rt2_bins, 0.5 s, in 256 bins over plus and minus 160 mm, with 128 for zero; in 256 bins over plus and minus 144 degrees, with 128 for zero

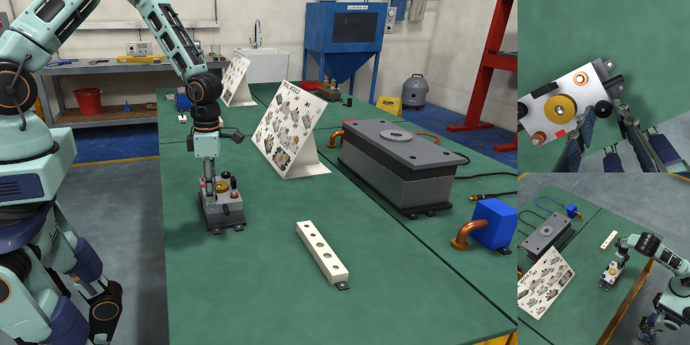R 445 -7 96, 0 -1 -100, -18 -98 1, 35. Base. Camera 361 -832 552, 23 87 -43, 97 -25 0

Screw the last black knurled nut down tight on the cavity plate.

0 129 128 127 128 128 182 187 128 128 128
